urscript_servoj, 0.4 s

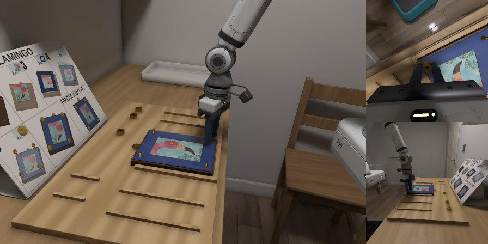R joints 14 37 120 0 23 -167, 496 -111 57, 0 0 -100, 46 89 0, 23. Torso joints 542. Camera 543 618 444, 5 -90 -44, -99 -9 8
servoj([0.2482, 0.6535, 2.0931, -0.0047, 0.3978, -2.9123])
rq_move(201)
set_torso([0.542])

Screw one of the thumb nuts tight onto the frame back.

servoj([0.2493, 0.6533, 2.0950, 0.0010, 0.3928, -2.3534])
rq_move(255)
